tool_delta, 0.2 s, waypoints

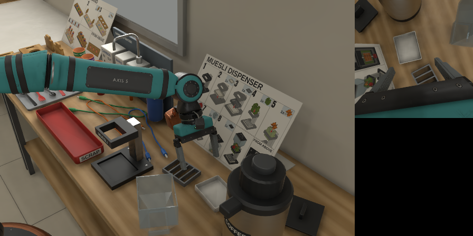R 64 732 828, 19 92 -34, -87 1 -49, 104. Base. Camera 835, 0 57 82, 100 0 0

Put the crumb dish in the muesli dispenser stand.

R507479553500503497500 B500500500
